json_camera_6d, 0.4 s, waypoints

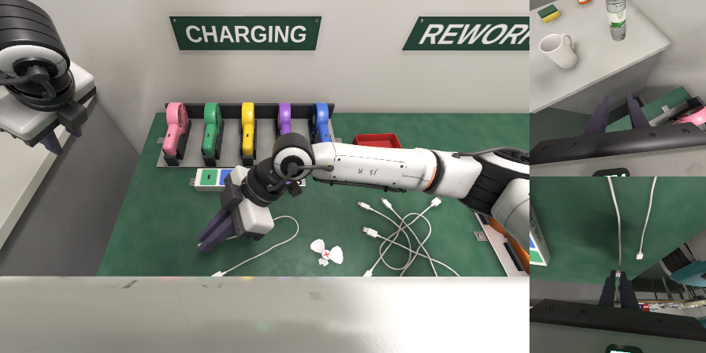R -121 134 466, -63 64 44, 28 72 -64, 11. L -392 -73 442, -54 27 80, 34 -80 50, 38. Base. Head 0 58. Camera 531, 0 -53 -85
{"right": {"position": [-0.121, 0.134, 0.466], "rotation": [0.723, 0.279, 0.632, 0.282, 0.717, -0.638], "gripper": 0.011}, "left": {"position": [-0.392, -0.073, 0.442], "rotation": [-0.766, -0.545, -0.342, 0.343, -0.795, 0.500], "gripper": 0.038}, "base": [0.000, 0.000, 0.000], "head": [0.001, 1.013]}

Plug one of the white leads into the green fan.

{"right": {"position": [-0.122, 0.087, 0.441], "rotation": [0.744, 0.625, 0.235, -0.154, 0.503, -0.850], "gripper": 0.000}, "left": {"position": [-0.392, -0.073, 0.442], "rotation": [-0.766, -0.545, -0.341, 0.343, -0.795, 0.500], "gripper": 0.038}, "base": [0.000, 0.000, 0.000], "head": [0.003, 1.012]}
